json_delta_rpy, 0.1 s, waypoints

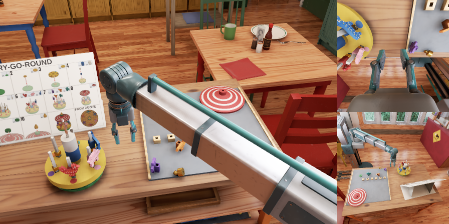R 550 -620 995, 0 0 -100, -100 -3 0, 37. Base. Camera 526 73 1649, -13 -77 -63, -98 18 -1

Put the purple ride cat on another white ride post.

{"arm": {"position": {"x": -72.0, "y": 29.7, "z": -40.7}, "rotation": {"roll": 0.0, "pitch": 0.0, "yaw": -17.5}}, "base": {"forward": 0.6, "left": 0.0, "turn_left": 0.0}}
